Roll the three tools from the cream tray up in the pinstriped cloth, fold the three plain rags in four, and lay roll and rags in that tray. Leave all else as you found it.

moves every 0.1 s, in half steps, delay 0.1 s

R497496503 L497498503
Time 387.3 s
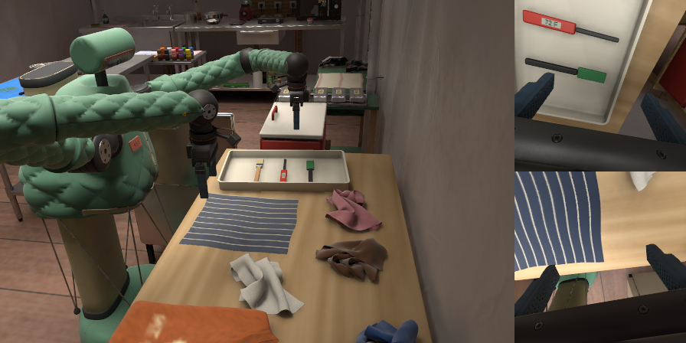C527 R463635494500600500492500400110e359563424 L532642622500600500508500600110e483605737

B499497500
B497489500
R497498497 B493477500
B490467500
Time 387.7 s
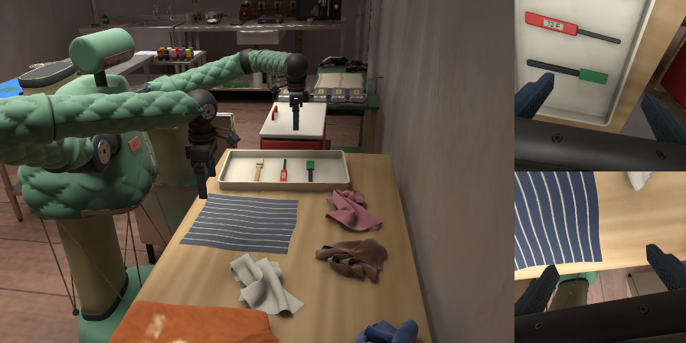C527 R462635490500600500492500400110e356563419 L530642618500600500508500600110e481605732

B488459500
B486453500
L500498500 B485448500
B485448499
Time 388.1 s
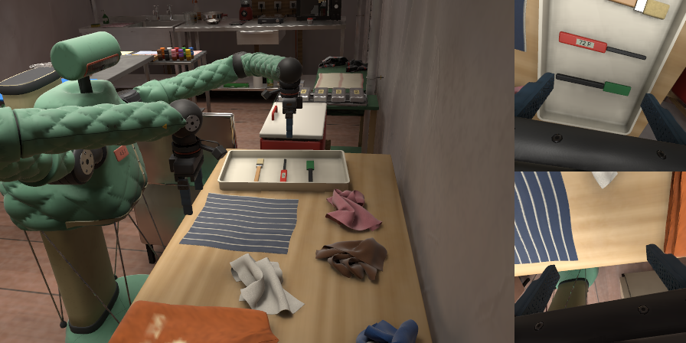C527 R455635473500600500492500400110e351563405 L523642601500600500508500600110e476605718

B485448499
B487453500
B488459500
B490469499
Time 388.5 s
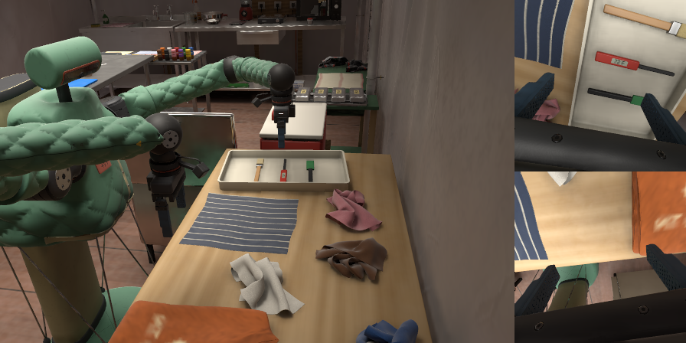C527 R447635451500600501492501400110e343563385 L515641579500600501508499600110e468605697

B494479499
B497490500
hold
hold
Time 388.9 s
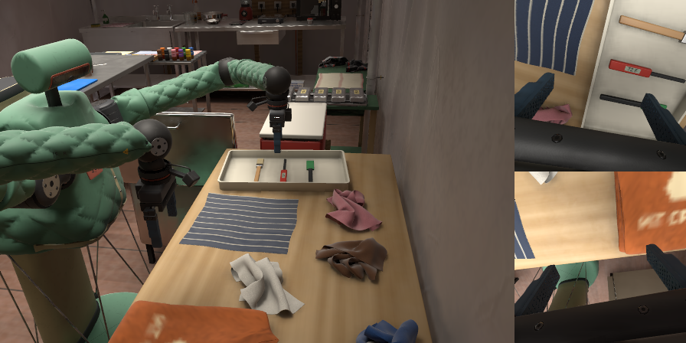C527 R444635445500600500492500400110e340562376 L513642573500600500508500600110e464606688

hold
hold
hold
hold
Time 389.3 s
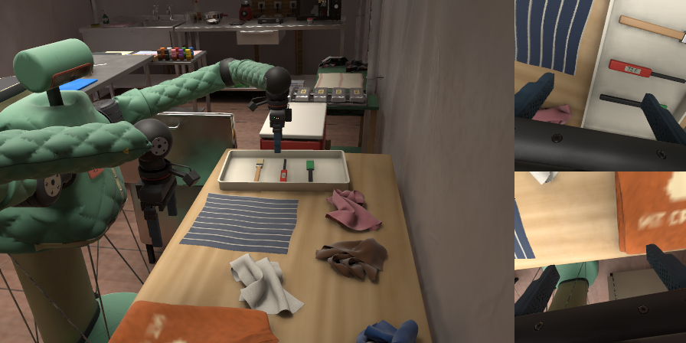C527 R444635444500600500492500400110e339563375 L512642572500600500508500600110e464605687

hold
L502498507500496500500
L507498511500492500494
L516498518500484500500
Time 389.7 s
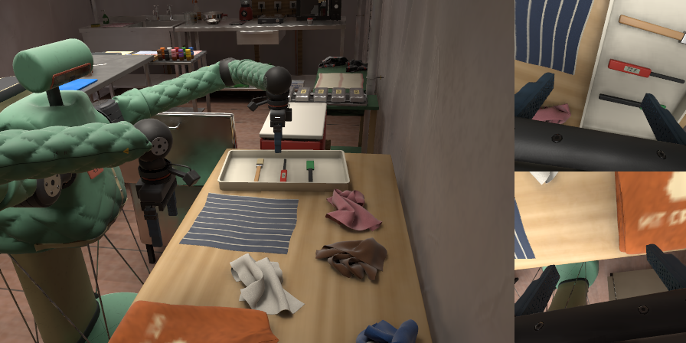C527 R444635445500600500492500400110e339563375 L513642573500600500505500600110e464605688

L522500526500476500489
L527502530500470500500
L530504536498466499494
L532506537498464499500
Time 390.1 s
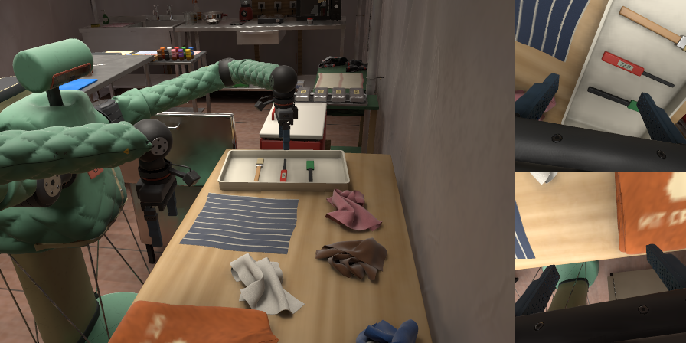C527 R444635445500600500492500400110e339563375 L519643579500600500484500599093e462606691

L530506536500464500494
L528508531500466500500
L528512529501466498495e500502500
L528514529501464498500
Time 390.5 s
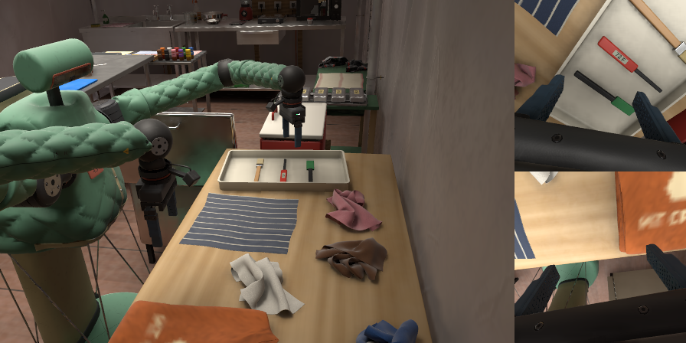C527 R444635445500600500492500400110e339563375 L525645585499600500462500592082e461607692

L524514528500466500494
L523518529500464500500
L522520526498464499495
L521522525498464499500
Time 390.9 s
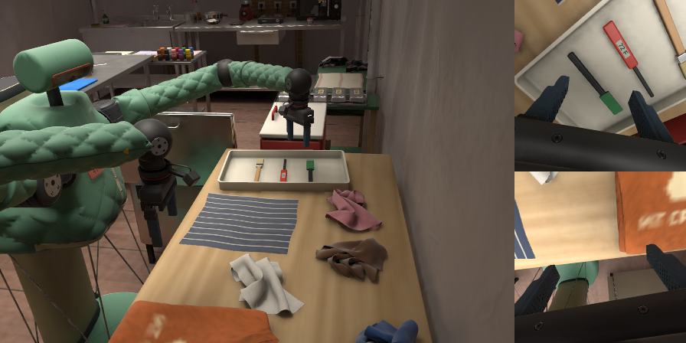C527 R444635445500600500492500400110e339563375 L532649591500600500436500577071e460609695

L520524522500466500494
L519524521500466500500
L517526520500464500494
L515530520501466498500e504512498
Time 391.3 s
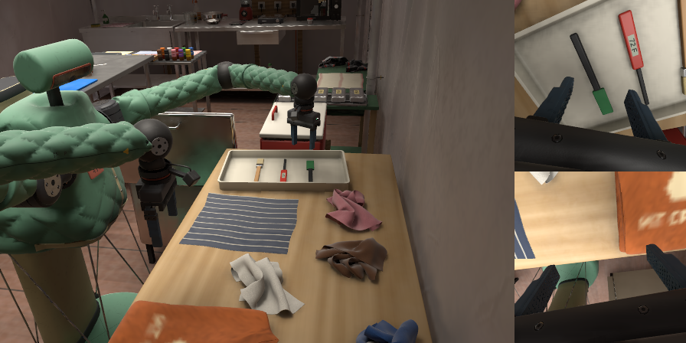C527 R444635445500600500492500400110e339563375 L536655596499600500418500558059e459611696

L514532517501466498495e503512500
L514532517498464499500e504510495
L513532516498466499494e504514495
L513534513500466500500e508522494
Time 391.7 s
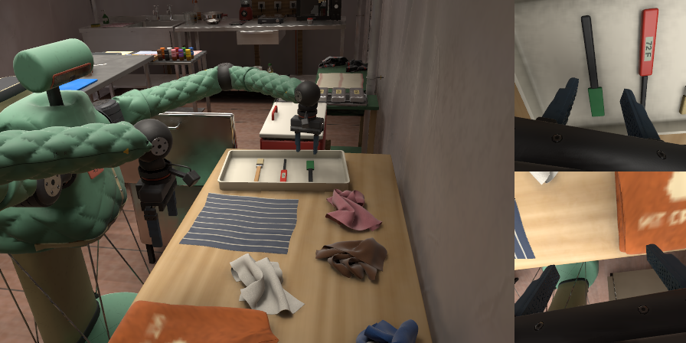C527 R444636445500600500492500400110e339564375 L540663599500600500406500534048e459613697

L509536510500466500497e508518494
L507546511500470500500e507524495
L507552511500478500500e507530495
L506562508498486499500e507532495
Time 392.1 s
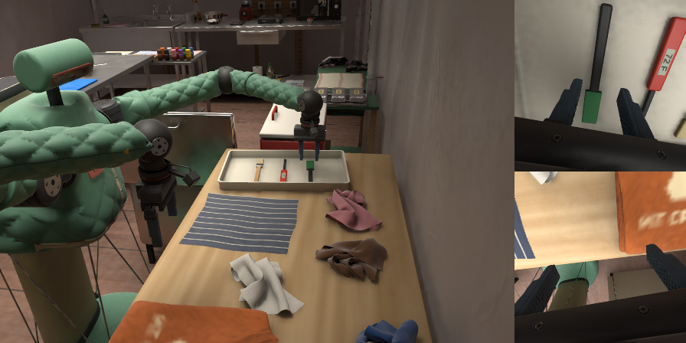C527 R444635445500600500492500400110e339563375 L542672601499600500401499514045e459616697

L504568508498492499500e509534492
Re513496503 L501554506500496500500
L500532503
L499514502
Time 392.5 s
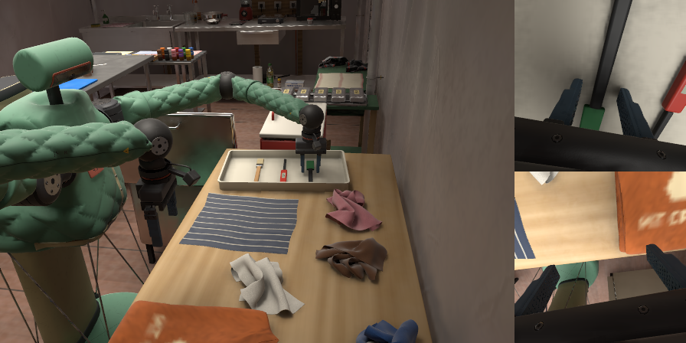C527 R444636445500600500492500400110e339564375 L543685602499600500400499509045e460623697

L499498502
hold
hold
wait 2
L497496500
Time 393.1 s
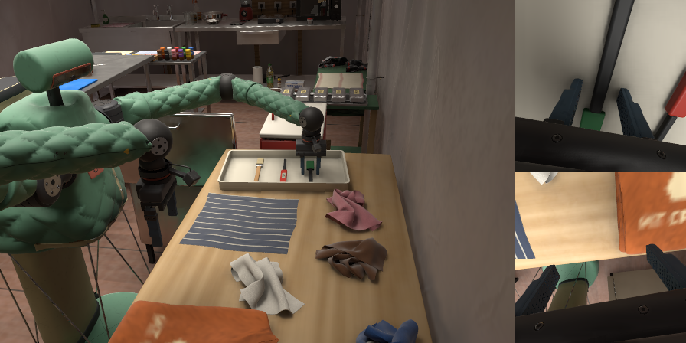C527 R444635445500600500492500400110e339563375 L543685602500600500400500509045e460623697

L497494500
hold
hold
hold
L497498503500500500494
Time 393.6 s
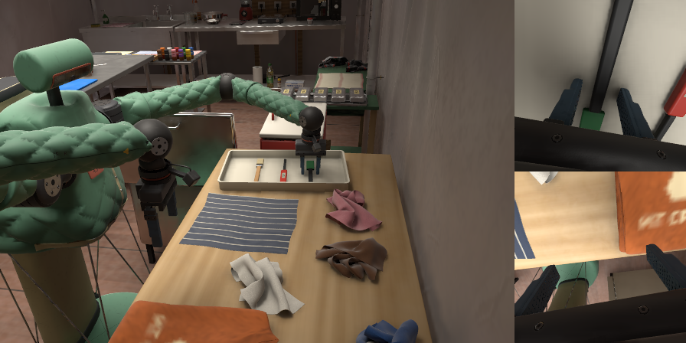C527 R444635445500600500492500400110e339563375 L543685602500600500400500509045e460623697

hold
L499498502500500500494
hold
L499498502498500499494
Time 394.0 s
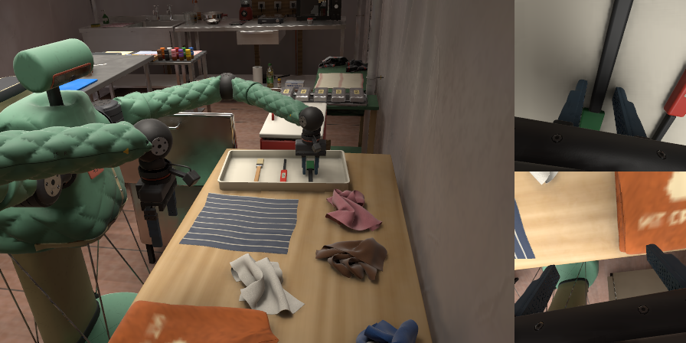C527 R444635445500600500492500400110e339563375 L543685602499600500400499509033e460623697

Le506498492
Re513492503 L497496503500500500494
hold
L499500502500500500494
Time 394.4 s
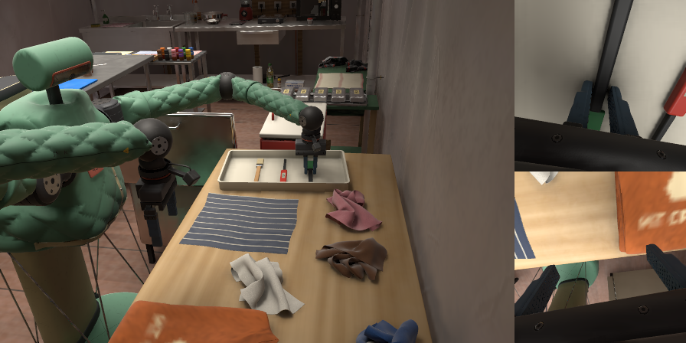C527 R444636445500600500492500400110e339562375 L543685602500600500400500509021e460622697

L500494500
L496498502500500500495
hold
L499496502500500500495
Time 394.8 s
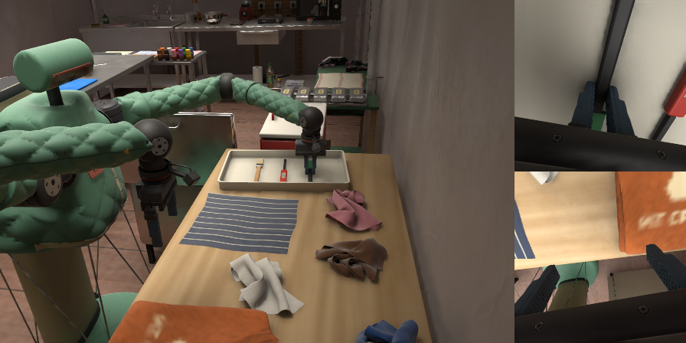C527 R444635445500600500492500400110e339563375 L543685602500600500400500509015e459623697

L499496502500500500504
L499498502
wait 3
L499484502
L497470500e504484493
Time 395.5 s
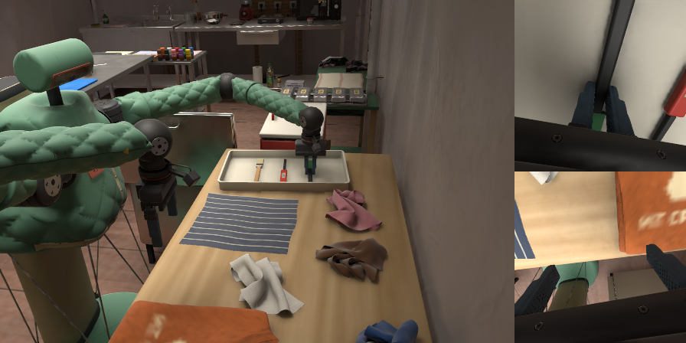C527 R444635445500600500492500400110e339563375 L543685602499600500400499509015e460623697

Re513492503 L496448499e505476491
L494434495
L489440485
L481464476500502500500
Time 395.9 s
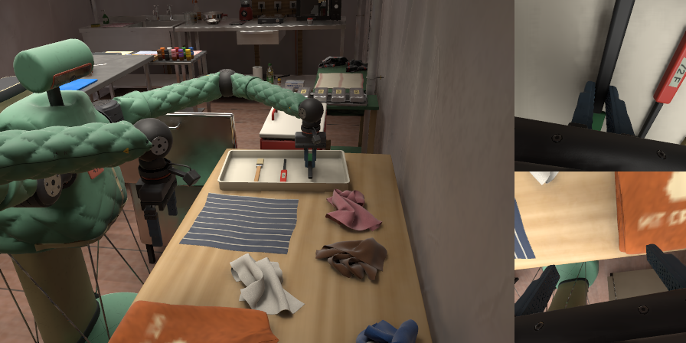C527 R444635445500600500492500400110e339563375 L542674600500600500400500509015e460617697

L473472457
L464476436500502500500
L454480420500504500500
L448484410e530492455
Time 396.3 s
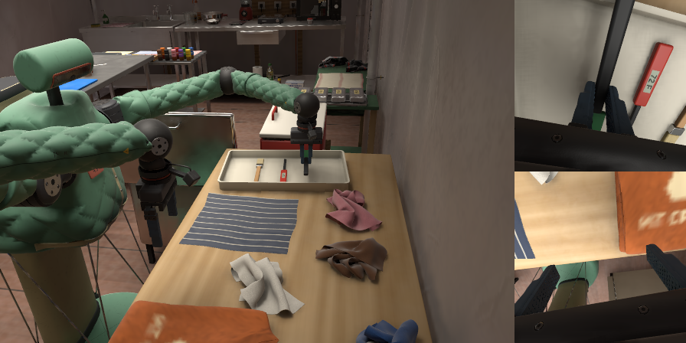C527 R444635445500600500492500400110e339563375 L536669589500600500401500511015e463615691

L447488404498502499500e535488443
L447490401498504499500
L448494410500504500500
L450494414
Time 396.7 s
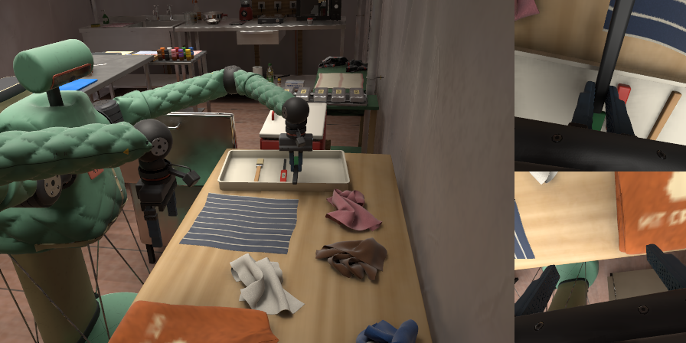C527 R444635445500600500492500400110e339563375 L525667568501600500401501513015e469612681

L449500411500502500500
L448506410
L449510408500504500500e532502430
L449514408e531502425
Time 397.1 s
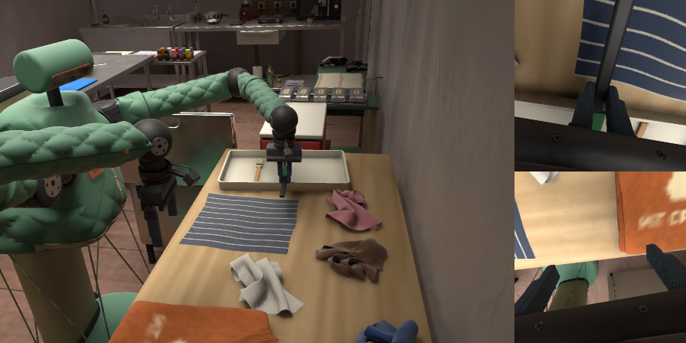C527 R444635445500600500492500400110e339563375 L514668549501600501401501515015e476612667

L451518415
L454524420497502500500
L461528434497504500500
L470532452
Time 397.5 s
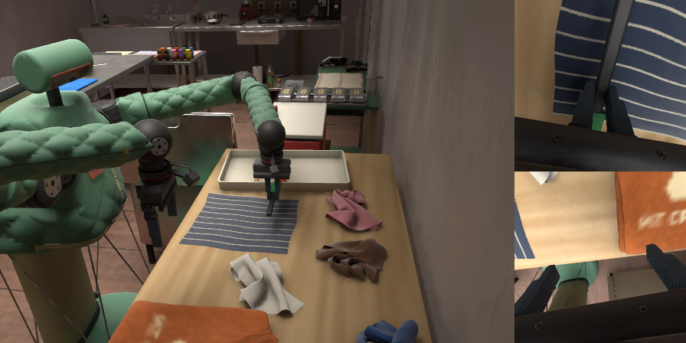C527 R444635445500600500492500400110e339563376 L504673530500600500401500517015e481614653

L479540469500502500500
L488546483
L494542492
L496528499
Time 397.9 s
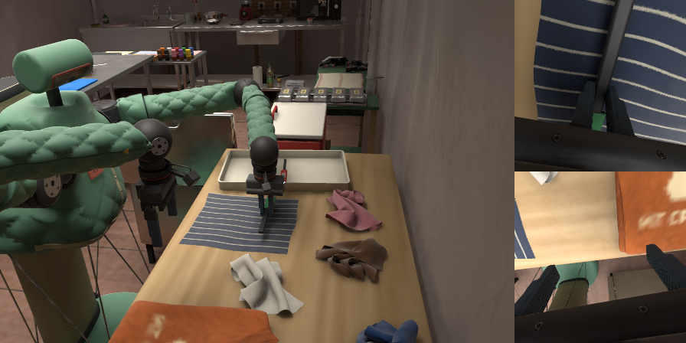C527 R444635445500600500492500400110e340563376 L501682524500600500402500518015e483619648

L496514502
hold
hold
hold
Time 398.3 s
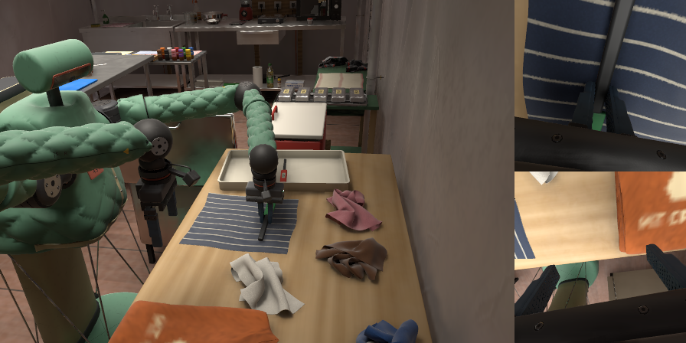C527 R444635445500600500492500400110e339563376 L500686523500600500402500518015e483620648

L500496503498500499515
hold
L499496502500500500500
hold
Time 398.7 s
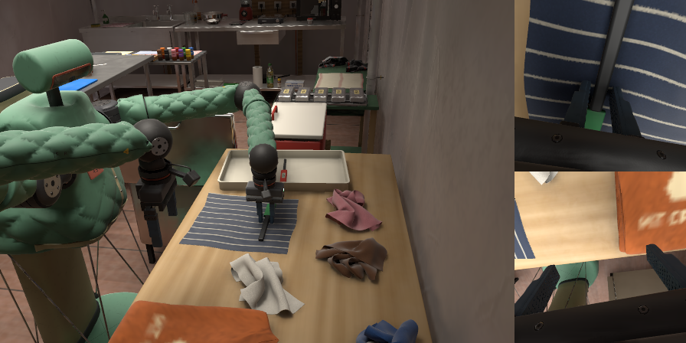C527 R444635445500600500492500400110e339563376 L500685524500600500402500518030e483620649

hold
hold
L497486503
L497472503
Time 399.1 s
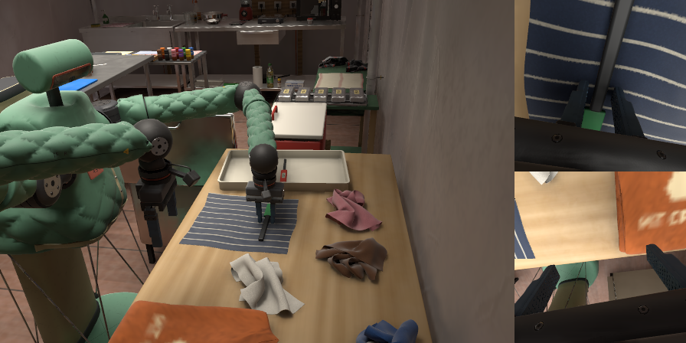C527 R444635445500600500492500400110e339563376 L500685524500600500402500518030e483620649

L499454504
L498442509500500500503e498474499
L498448522500498500500e494470513
L495460537500498500507e491482526
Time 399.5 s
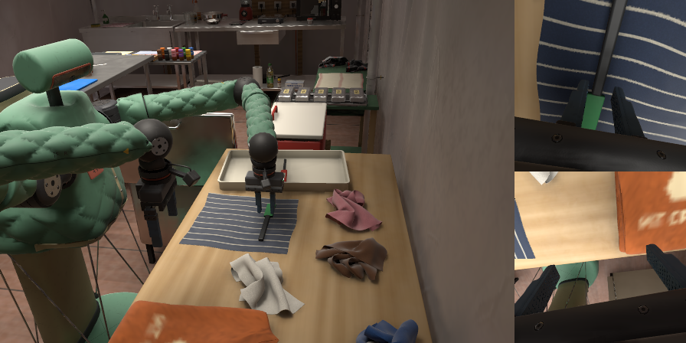C527 R444635445500600500492500400110e339563376 L500675525501600500402501518033e482616649

L493468562500498500500
L492472582500498500503
L491476599500498500500
L488480608500498500504
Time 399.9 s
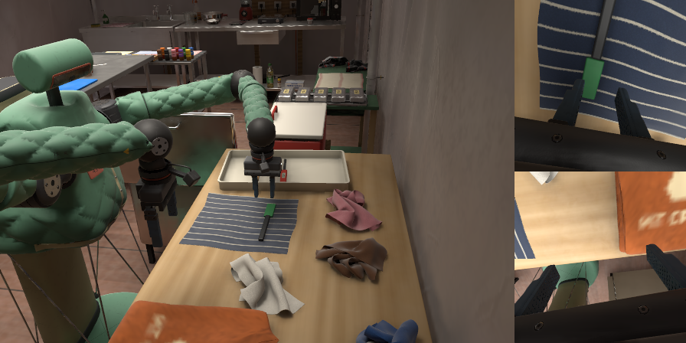C527 R444635445500600500492500400110e340563376 L499669542501600500401501516040e476612666

L487484612502496501500e457502592
L487490609e453500591
L490494603500498500500e452504582
L491496602500496500500e449512583
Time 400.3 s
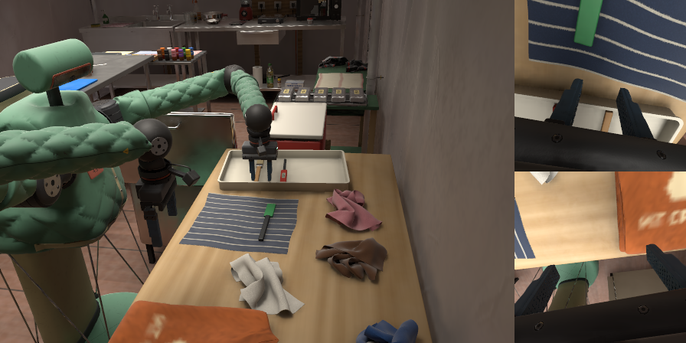C527 R444635445500600500492500400110e339563375 L497667565501600500401501514044e465612688

L490500603e445512582
L489504610502498501500e438512584
L490506609502496501500e436516580
L490510606e433518577
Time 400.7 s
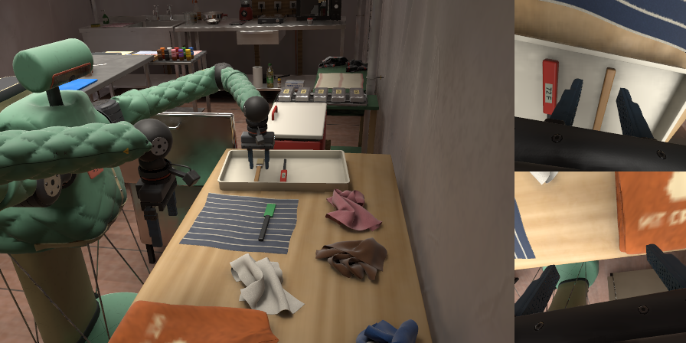C527 R444635445500600500492500400110e339563375 L495668588500600500401500512044e451614706

L490514596500496500500e438518565
L491518583e444520555
L494522560500498500500e462516533
L497532541
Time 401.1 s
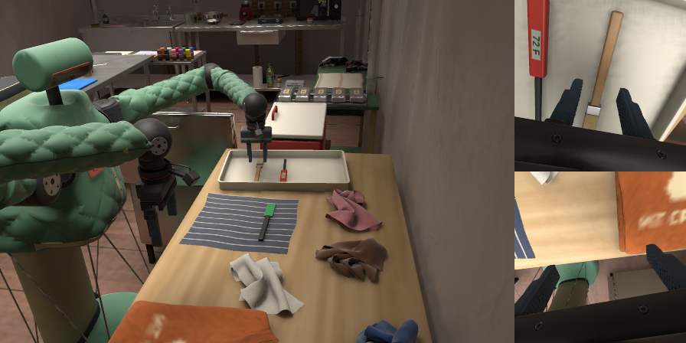C527 R444635445500600500492500400110e339564375 L493672605500600500400500509044e438617719

L496546523500498500500
L497558513
L498550506
L497532503
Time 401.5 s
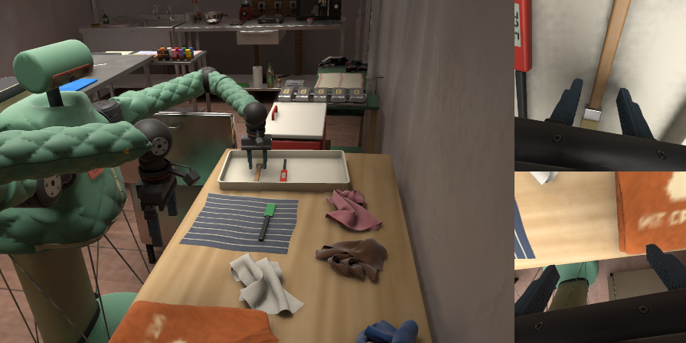C527 R444635445500600500492500400110e339564375 L493683609500600500400500509044e436622721

L499514502
hold
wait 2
L497498500500500500494
hold
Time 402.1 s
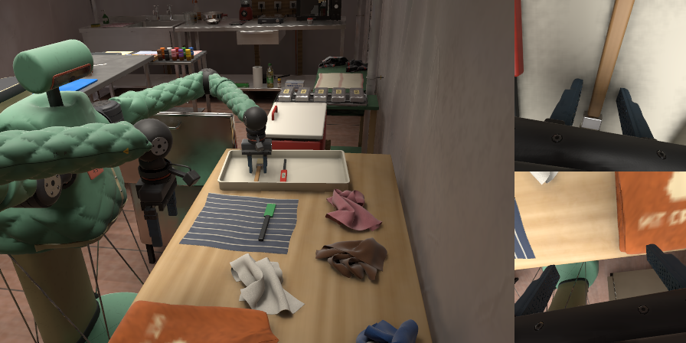C527 R444635445500600500492500400110e339564375 L493685609500600500400500509044e436623721

hold
L499498502500500500494
hold
L499498502500500500494
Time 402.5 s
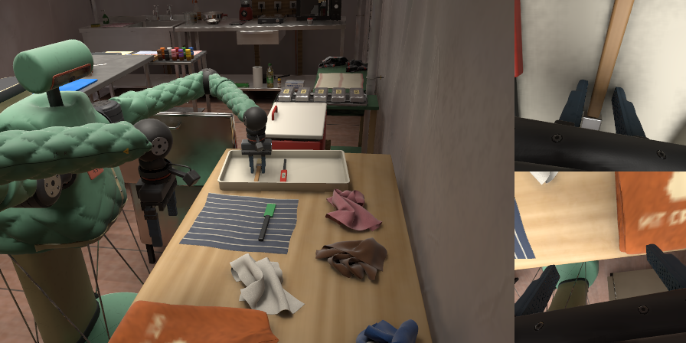C527 R444635445500600500492500400110e339564375 L493686609500600500400500509032e436623721

hold
L497496500500500500494
hold
L499498502500500500494
